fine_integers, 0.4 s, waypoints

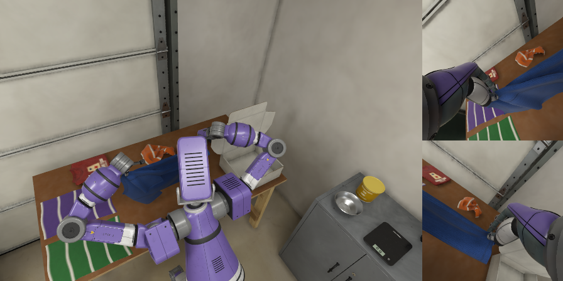R 412 -217 398, 0 0 -100, 100 -1 0, 0, tips 17 45 123, 22 58 126, 3 53 124, -12 50 122. L 413 208 397, 0 0 -100, -100 1 0, 0, tips 17 -42 123, 22 -57 126, 5 -55 124, -12 -51 122. Base. Camera -402 301 1390, 58 -41 -70, -51 -86 8
41160,-21667,39788,22263,22103,-14,0,1729,4495,12263,2193,5785,12585,304,5282,12397,-1209,5005,12174,41282,20815,39734,22124,-22299,-75,0,1691,-4248,12294,2184,-5733,12571,504,-5528,12432,-1214,-5092,12176,0,0,0

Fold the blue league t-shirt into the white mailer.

42230,-21706,38605,22289,22128,-28,0,2080,7741,10339,1913,3308,11417,431,4481,11987,-1210,5000,12175,42397,20837,38566,22189,-22257,-4,0,2094,-7611,10369,1930,-3326,11376,504,-4448,11902,-1215,-5143,12176,-7,-10,0
